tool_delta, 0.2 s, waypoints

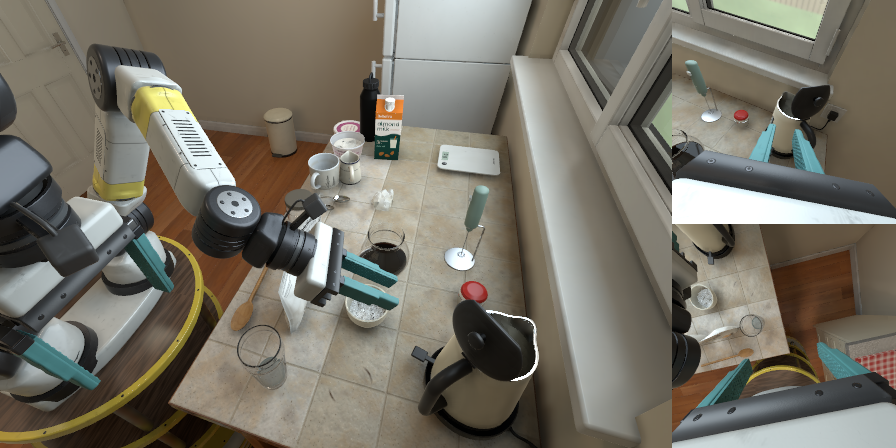R -256 329 185, 0 100 0, -30 0 -95, 110. L 59 433 290, 84 54 -7, -8 0 -100, 30. Camera 733, -3 70 72, 100 5 0

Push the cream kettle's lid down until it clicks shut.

R500500500 L526530531498498501470
